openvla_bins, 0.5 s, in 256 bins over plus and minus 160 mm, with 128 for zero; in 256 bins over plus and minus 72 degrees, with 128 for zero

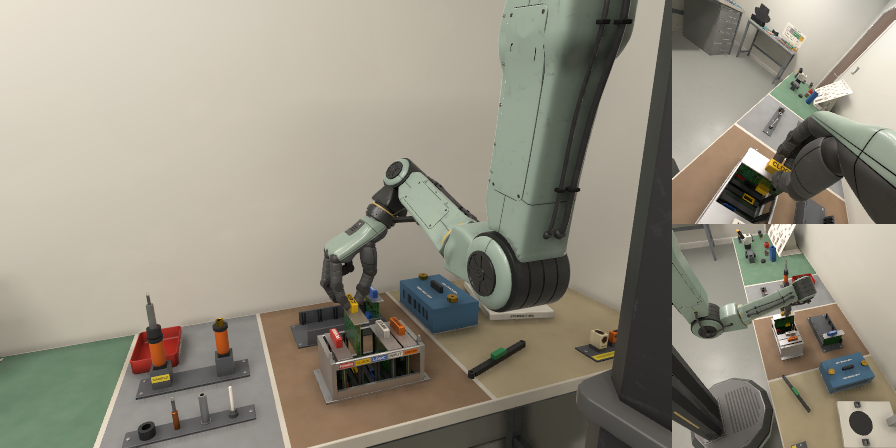R 30 149 821, 1 97 23, -96 7 -27, 8, tips 20 42 148, 31 69 150, 8 69 149, -14 52 67. Base. Camera 1340, -5 -97 -26

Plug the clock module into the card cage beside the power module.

128 130 132 125 128 127 0 128 128 128 128 128 128 128 128 128 128 128 128 128 128 128
